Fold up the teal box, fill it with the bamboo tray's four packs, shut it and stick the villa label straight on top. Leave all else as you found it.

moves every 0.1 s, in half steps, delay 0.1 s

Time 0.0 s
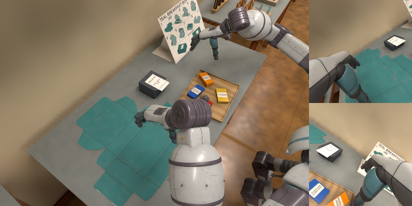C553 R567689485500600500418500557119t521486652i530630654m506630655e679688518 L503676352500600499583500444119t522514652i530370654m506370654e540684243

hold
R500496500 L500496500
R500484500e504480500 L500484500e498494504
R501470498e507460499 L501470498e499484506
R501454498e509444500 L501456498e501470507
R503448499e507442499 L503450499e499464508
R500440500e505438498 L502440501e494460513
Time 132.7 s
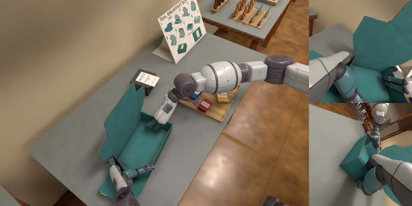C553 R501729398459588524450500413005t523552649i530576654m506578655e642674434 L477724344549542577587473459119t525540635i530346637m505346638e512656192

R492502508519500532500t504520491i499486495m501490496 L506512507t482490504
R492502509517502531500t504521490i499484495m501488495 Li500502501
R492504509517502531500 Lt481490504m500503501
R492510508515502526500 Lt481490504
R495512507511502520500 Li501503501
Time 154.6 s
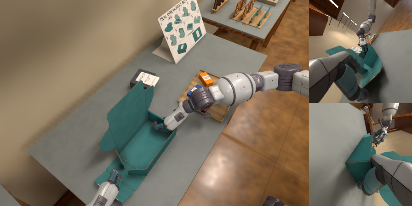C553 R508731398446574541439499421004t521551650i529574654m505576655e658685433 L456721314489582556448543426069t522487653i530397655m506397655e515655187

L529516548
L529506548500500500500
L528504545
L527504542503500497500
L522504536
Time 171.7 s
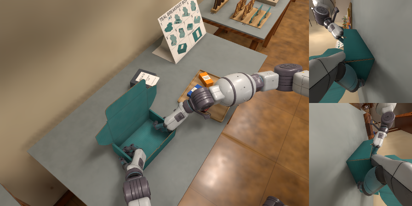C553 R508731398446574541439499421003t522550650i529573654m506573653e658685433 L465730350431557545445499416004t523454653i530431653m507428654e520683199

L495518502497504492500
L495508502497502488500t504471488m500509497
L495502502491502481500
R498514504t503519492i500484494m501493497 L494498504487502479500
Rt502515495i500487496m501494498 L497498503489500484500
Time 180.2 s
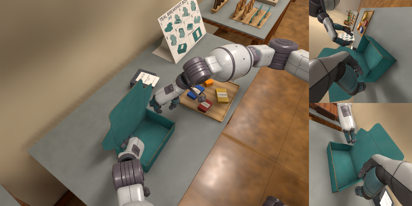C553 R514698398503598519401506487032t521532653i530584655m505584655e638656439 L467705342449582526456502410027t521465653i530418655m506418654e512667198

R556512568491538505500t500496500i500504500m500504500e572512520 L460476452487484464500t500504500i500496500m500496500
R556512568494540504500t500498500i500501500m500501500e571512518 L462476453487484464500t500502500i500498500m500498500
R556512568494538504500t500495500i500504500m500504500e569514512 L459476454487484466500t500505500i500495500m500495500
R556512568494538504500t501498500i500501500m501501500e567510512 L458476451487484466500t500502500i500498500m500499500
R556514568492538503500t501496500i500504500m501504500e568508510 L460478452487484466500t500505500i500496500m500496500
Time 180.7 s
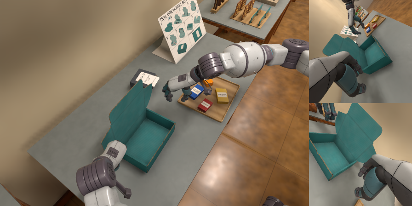C553 R528700414504599511402501521042t521527653i530589655m505589655e657659444 L458699329474596512469503405037t521470653i530412655m506412654e509661199

R556512568492538503500t500499500i500501500m500501500e566506509 L459478454488484467500t500502500i500498500m500499500
R556510568493538506500t500496500i500504500m500504500e565504506 L458478456488486468500t500505500i500495500m500495500
R557514569494538504500t500498500i500501500m500501500e566506505 L467486461488488473500t500504500i500497500
R558516573494538504500t500496500i500504500m500504500e564502504 L482490477492492483500
R561526575494536504500t500499500i500501500m500501500 L495496491
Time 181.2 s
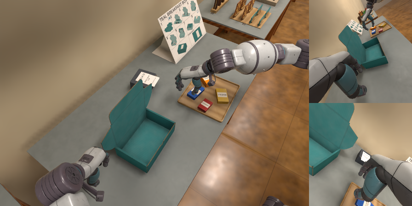C553 R543703431502600503415500552049t521523653i530592655m506592655e674661446 L450694318500600501482500402048t521476653i530407655m506407655e506659204

R565540576495528502500t500496500i500504500m500504500
R562546573497520501500t500493500i500506500m500507500 L499498502
R552548560500512500500t500491500i500509500m500509500
R538540543500506500500
R518522523e522496499
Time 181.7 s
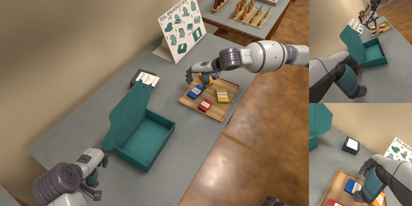C553 R558714448500600500426500568066t521515653i530601655m506602655e691663445 L450693318500600500482500402049t521476653i530407655m506407655e506659204

hold
hold
hold
R500500500
hold
L500498500
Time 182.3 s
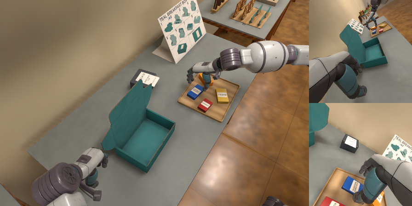C553 R559715450500600500427500568070t521513653i530603655m506603655e694662445 L450694318500600500482500402049t521476653i530407655m506407655e506659204

hold
L500498500
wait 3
R498524504
R498548506503500499500
R499564506
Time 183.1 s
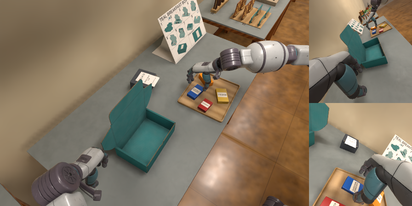C553 R559716451500600500427500568070t521513653i530603655m506603655e694663445 L450693318500600500482500402049t521476653i530407655m506407655e506658205

R500556504t500503500i500499500m500498500
R499540502i500501500m500499500
R501522498t500506500i500498500m500498500
R501510498t500501500i500499500
R500508500t500503500i500496500m500495500e499496502
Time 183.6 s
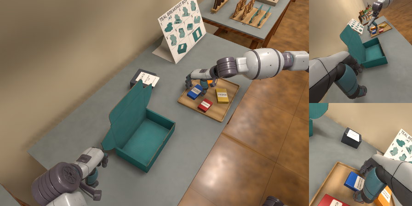C553 R559728451501600501427500568066t521516653i530603655m506602655e693668443 L450693318500600500482500402049t521476653i530407655m506407655e506658204

R498508499t500503500i500496500m500495500
R499506502i500495500m500495500
R500504500t500499500i500499499m500499499
Rt500503500i500497500m500498500
Rt500501500i500498500
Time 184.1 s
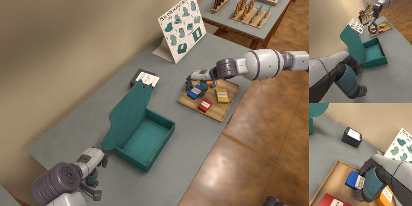C553 R559730452501600501427500568057t521520653i530597655m506596655e693667443 L450693318500600500482500402049t521476653i530407655m506407655e506659204

Rt500504500i500495500m500495500
Rt500504500i500495500m500495500
Rt500504500i500495500m500495500
Rt500499500i500495500m500500499
Rt500502500i500499500m500499500
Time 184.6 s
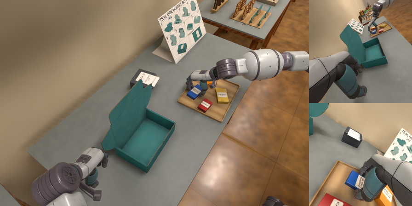C553 R559730451501600501427500568049t521522653i530592655m506592655e693668443 L450693318500600500482500402049t521476653i530407655m506407655e506658204

Rt500507499i500498499m500498499
Rt501510499i500497499m500497500
Ri500496499m500497499
Ri500494499m500496499
Rt500508499
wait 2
R500472500
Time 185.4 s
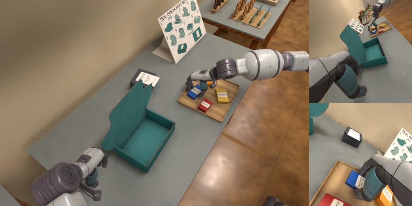C553 R559730451501600501427500568047t522524653i530591654m506591654e693668443 L450693318500600500482500402049t521476653i530407655m506407655e506659204

R499442497
R488414488500498500500
R476412470e471472511
R453428447500494500500e446482509
R436456426500492500500e427498503
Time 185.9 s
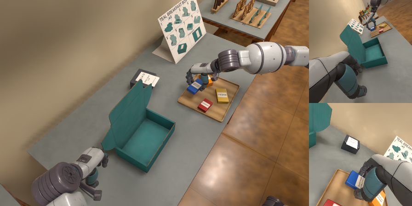C553 R556713448500600501426500567047t522524653i530591654m506591654e691663445 L450693318500600500482500402049t521476653i530407655m506407655e506658205

R426478415499490497500e414512497
R424478415501490498500e409510493
R425482413500490500500e408510491
R425480413500490500500e408508486
R425484411500490500500e406510481
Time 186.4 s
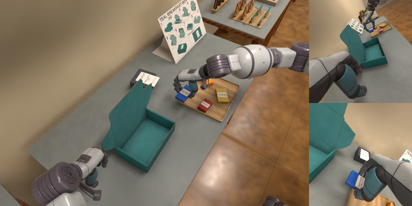C553 R537707427501600501420500561047t521524653i530591654m506591654e670664444 L450693318500600499482499402049t521476653i530407655m506407655e505658205

R425486411500492500500e406508476
R428494410500492500500e407510473
R427494412499494502500e407508468
R429498408499494502500e407508464
R429502408e406510459
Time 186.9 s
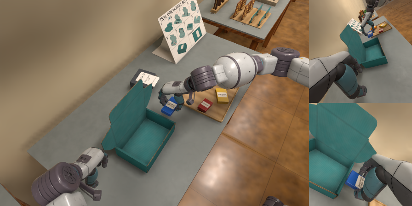C553 R518705404501600501417500555047t521524653i530591654m506591654e646666438 L450693318500600499482499402049t521476653i530407655m506407655e505658205

R430506406500496500500e407510453
R431506409e409508449
R431506407e413506445
R431510407e414508441
R431510407501498503500e416506437
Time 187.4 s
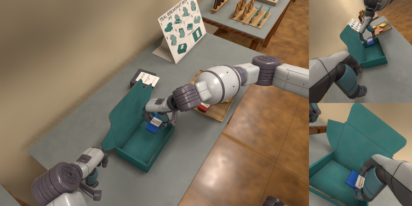C553 R500707381501600500415501553047t521524653i530591654m506591654e623668427 L450693318500600499482499402049t521476653i530407655m506407655e505659205

R432510410e421504435
R442508422e434502441
R455504439499498502500e449500452
R476504465
hold
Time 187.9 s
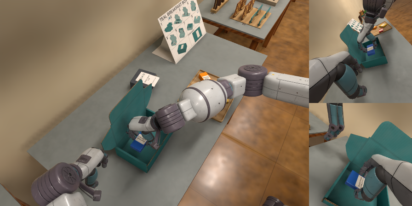C553 R485709362501600501415501552047t521524653i530591654m506591654e604669412 L450693317500600499482500402049t521476653i530407655m506407655e506658205

hold
hold
R500500500500500500500
R500512500
R501532498
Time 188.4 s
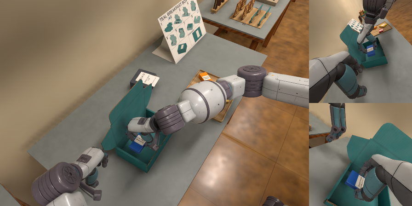C553 R485709361500600501415500552047t521524653i530591654m506591654e603669411 L450693318500600500482500402049t521476653i530407655m506407655e506658205

R503554499
R504570500e513532495
R504572500e515532496
R504570500e513530495
R501552498499500502500
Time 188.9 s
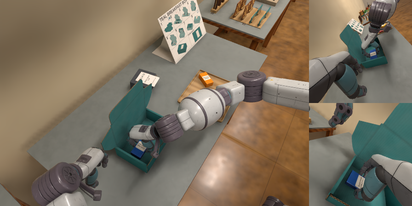C553 R486724361501600501414500552047t521524653i530591654m506591654e605676409 L450693318500600500482500402049t521476653i530407655m506407655e506659204

R501538498
R500520500t500504500i500498500m500498500
Rt500501500i500499500m500499500
R502502501t500499500i500501500m500501500
hold
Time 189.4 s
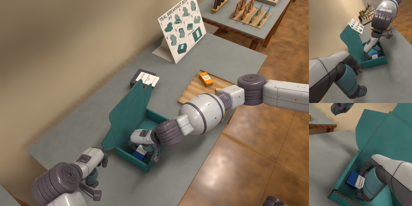C553 R486731361500600500414500552048t521522653i530591654m506591655e607680408 L450693318500600500482500402049t521476653i530407655m506407655e505659204

R500500500t500499500i500501500m500501500
Ri500501500m500502500
Rt500495500i500505500m500505500
Rt500494500i500506500m500506500
Rt500496500m500505500
Rt500499500
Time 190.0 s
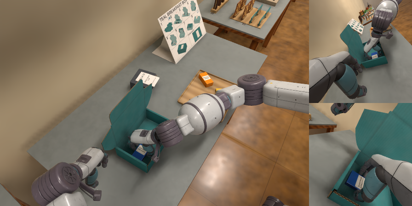C553 R486731361500600500414500552056t521519653i530595654m506596655e607680408 L450693318500600500482500402049t521476653i530407655m506407655e505659204

Ri500501500
hold
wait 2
R500474500
R500446500
R500414500e487458514
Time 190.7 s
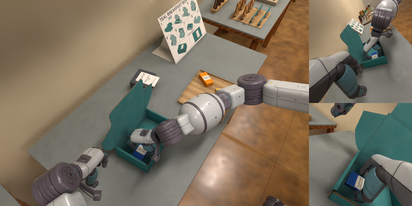C553 R486728361500600501415500552062t521516653i530599654m506599655e607680408 L450693318500600500482500402049t521476653i530407655m506407655e506659204

R506402502e488450519
R520406520500498500500e504454532
R542426538e530468546
R564456558499496497500e557484560
R578478571e577494564
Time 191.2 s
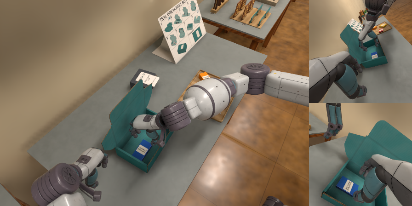C553 R491706366500600501414499551062t521516653i530599654m506599655e608670415 L450693317501600500482500402049t521476653i530407655m506407655e506659204

R585496576499496497500e589500565
R582494577500496500500e595498563
R583496575500496500500e598496560
R585496576499496497500e601494555
R585494576499494497500e602490551
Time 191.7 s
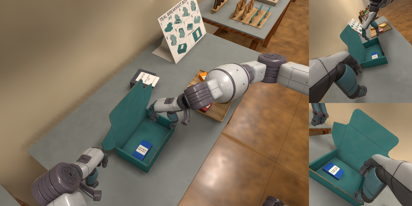C553 R512704384499600501412499548062t521516653i530599654m506599655e630669431 L450693318500600500482500402049t521476653i530407655m506407655e506659204

R583494575499494497500i500501500m500501500e605488545
R585498574500492500500e609486541
R584496572500490500500t500499500i500502500m500501500e615482537
R591500568499488497500t500498500m500501500e619482532
R589498565499486497500m500501500e619476528
